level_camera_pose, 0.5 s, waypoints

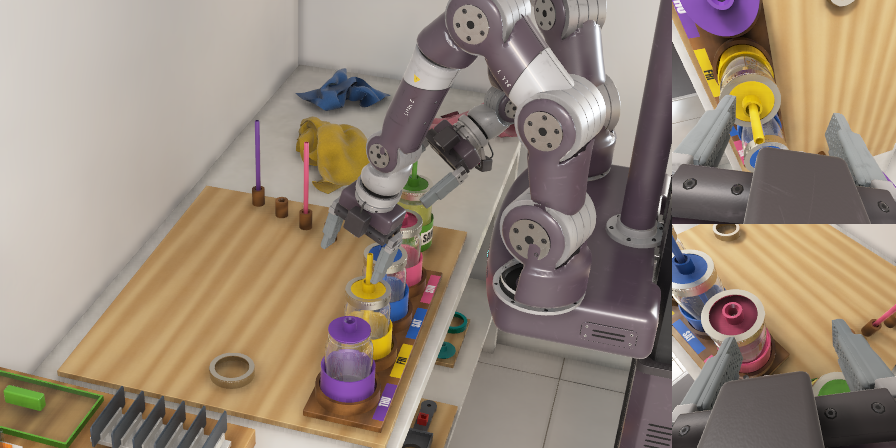R 160 1017 1755, -75 56 -35, -54 -22 81, 90. L 50 992 1474, -23 96 15, -79 -28 55, 90. Base. Camera 1211, 1 53 85, 100 -2 0
R540754689425556465446478581090 L513748619477596515421472555090 B500500500

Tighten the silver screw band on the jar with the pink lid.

R547768679422534448444499583090 L529752657496600506400495506090
